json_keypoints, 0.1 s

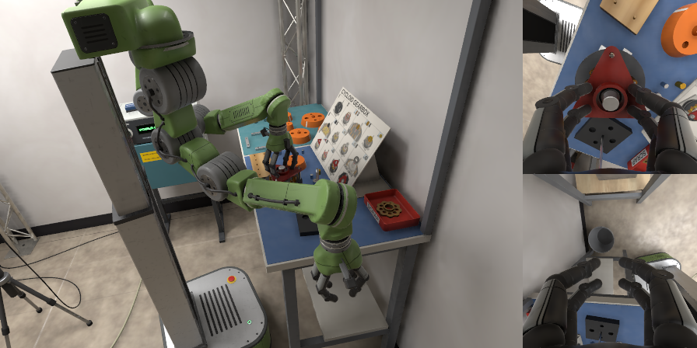R 286 -576 131, 10 -2 -99, -97 24 -10, 25, tips 18 -20 146, 18 21 147, -18 21 147, -18 -20 147. L 393 -47 115, 0 0 -100, 96 28 0, 50, tips 19 33 147, 18 -33 146, -18 -36 146, -18 36 146. Base. Camera 9 -951 759, 27 79 -56, 92 -38 -11
{"right": {"points": [274.1, -573.7, 250.2, 307.7, -581.0, 133.1, 264.2, -570.3, 128.6], "thumb": [18.3, -20.3, 146.4], "index": [18.4, 20.7, 146.6], "middle": [-18.4, 20.6, 146.6], "ring": [-18.4, -20.4, 146.7]}, "left": {"points": [392.9, -47.3, 234.6, 426.5, -37.7, 114.6, 359.3, -57.2, 114.6], "thumb": [18.7, 33.0, 146.6], "index": [18.4, -33.0, 146.3], "middle": [-18.4, -36.1, 146.3], "ring": [-18.4, 35.6, 146.3]}, "base": [0.0, 0.0, 0.000]}

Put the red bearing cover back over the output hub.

{"right": {"points": [274.2, -573.5, 250.2, 307.7, -581.0, 133.1, 264.3, -570.3, 128.6], "index": [18.4, 20.6, 146.6], "ring": [-18.4, -20.4, 146.5]}, "left": {"points": [393.7, -47.4, 246.0, 427.4, -37.7, 126.0, 360.0, -57.3, 126.0], "thumb": [18.7, 32.9, 146.7], "index": [18.4, -33.1, 146.3], "middle": [-18.4, -37.1, 146.4], "ring": [-18.4, 36.9, 146.4]}}
